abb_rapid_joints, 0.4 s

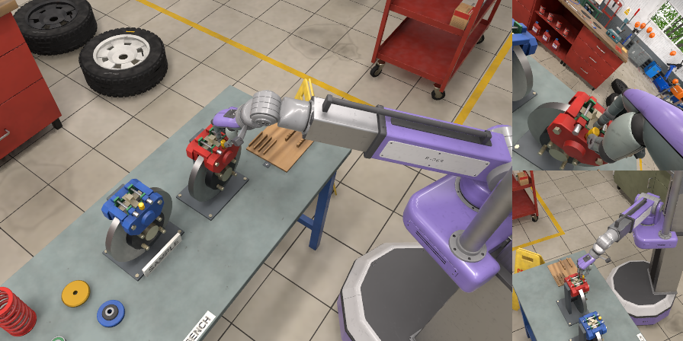R joints -55 103 138 -22 -68 33, 509 555 286, 7 2 -100, 92 39 7, 0, tips 16 41 122, 15 66 123, 6 35 81, -8 29 71, -16 29 62. Torso joints 585. Base. Camera -232 889 1214, 52 -31 -79, -51 -86 0
MoveAbsJ [-54.6,102.6,138.2,-22.0,-67.7,33.3], vmax, fine, tool0;
g_MoveTo 0.0;
Set_thumb [15.5,41.2,121.8];
Set_index [15.3,65.7,122.7];
Set_middle [6.4,35.3,81.0];
Set_ring [-8.1,28.8,70.8];
Set_little [-16.2,29.5,62.2];
Set_torso [584.5];
Set_base [0.0,0.0,0.0];

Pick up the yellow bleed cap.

MoveAbsJ [-54.6,101.9,135.5,-22.2,-66.9,33.6], vmax, fine, tool0;
g_MoveTo 0.3;
Set_thumb [16.2,49.3,118.8];
Set_index [16.1,59.7,121.8];
Set_middle [7.0,34.5,79.2];
Set_ring [-8.4,28.7,68.8];
Set_little [-15.8,30.1,62.9];
